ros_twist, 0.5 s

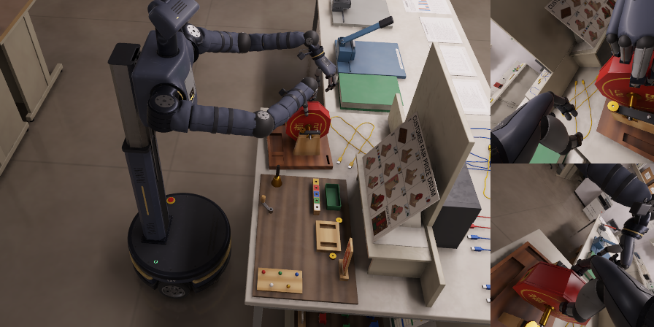R 574 178 227, 18 2 -98, -11 99 0, 49, tips 15 14 125, 24 78 125, 6 78 125, -10 42 56, -22 41 51. L 656 339 227, 0 -1 -100, -84 54 0, 31, tips 15 -24 124, 24 -70 125, 6 -70 125, -10 -41 65, -22 -39 59. Base. Camera 425 -1412 1535, -4 69 -73, 100 8 2

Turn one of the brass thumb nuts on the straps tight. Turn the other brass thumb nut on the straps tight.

right_twist: {linear: {x: 0.000, y: -0.001, z: -0.004}, angular: {x: 0.00, y: 0.01, z: 0.00}}
right_gripper: {position: 0.036}
right_thumb: {thumb_x: -0.010, thumb_y: -0.102, thumb_z: 0.042}
right_index: {index_x: 0.006, index_y: 0.059, index_z: 0.018}
right_middle: {middle_x: 0.002, middle_y: 0.053, middle_z: 0.020}
right_ring: {ring_x: 0.000, ring_y: 0.000, ring_z: 0.000}
right_little: {little_x: 0.000, little_y: 0.000, little_z: 0.000}
left_twist: {linear: {x: 0.000, y: 0.000, z: 0.000}, angular: {x: 0.00, y: 0.00, z: 0.00}}
left_gripper: {position: 0.031}
left_thumb: {thumb_x: 0.000, thumb_y: 0.000, thumb_z: 0.000}
left_index: {index_x: 0.000, index_y: 0.000, index_z: 0.000}
left_middle: {middle_x: 0.000, middle_y: 0.000, middle_z: 0.000}
left_ring: {ring_x: 0.000, ring_y: 0.000, ring_z: 0.000}
left_little: {little_x: 0.000, little_y: 0.000, little_z: 0.000}
cmd_vel: {linear: {x: 0.000, y: 0.000}, angular: {z: 0.000}}
